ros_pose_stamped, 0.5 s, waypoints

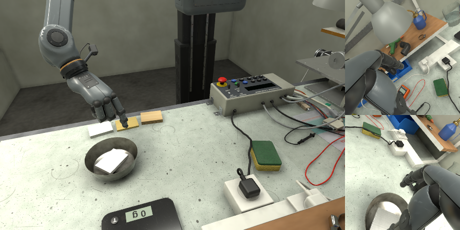R 515 -493 146, -1 4 -100, 81 58 2, 58, tips 17 -4 124, 28 97 125, 6 44 75, -13 40 67. L 531 -33 438, 0 0 -100, -100 0 0, 96, tips 17 13 122, 29 -106 123, 6 -107 125, -18 -107 121. Camera 1016 -446 488, -79 21 -58, 28 96 -3
right_pose: {position: {x: 0.5153, y: -0.4931, z: 0.1464}, orientation: {x: -0.456, y: -0.890, z: -0.017, w: 0.013}}
right_gripper: {position: 0.0579}
right_thumb: {thumb_x: 0.0167, thumb_y: -0.0040, thumb_z: 0.1235}
right_index: {index_x: 0.0282, index_y: 0.0970, index_z: 0.1253}
right_middle: {middle_x: 0.0056, middle_y: 0.0438, middle_z: 0.0748}
right_ring: {ring_x: -0.0131, ring_y: 0.0401, ring_z: 0.0668}
left_pose: {position: {x: 0.5306, y: -0.0326, z: 0.4381}, orientation: {x: 0.707, y: -0.707, z: -0.001, w: 0.000}}
left_gripper: {position: 0.0960}
left_thumb: {thumb_x: 0.0168, thumb_y: 0.0126, thumb_z: 0.1220}
left_index: {index_x: 0.0291, index_y: -0.1060, index_z: 0.1235}
left_middle: {middle_x: 0.0056, middle_y: -0.1069, middle_z: 0.1246}
left_ring: {ring_x: -0.0180, ring_y: -0.1070, ring_z: 0.1210}

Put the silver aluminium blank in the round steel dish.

right_pose: {position: {x: 0.5010, y: -0.4844, z: 0.1675}, orientation: {x: -0.455, y: -0.890, z: -0.018, w: 0.017}}
right_gripper: {position: 0.0710}
right_thumb: {thumb_x: 0.0167, thumb_y: -0.0125, thumb_z: 0.1220}
right_index: {index_x: 0.0286, index_y: 0.1046, index_z: 0.1237}
right_middle: {middle_x: 0.0056, middle_y: 0.0440, middle_z: 0.0742}
right_ring: {ring_x: -0.0132, ring_y: 0.0400, ring_z: 0.0661}
left_pose: {position: {x: 0.5305, y: -0.0325, z: 0.4382}, orientation: {x: 0.707, y: -0.707, z: 0.000, w: 0.000}}
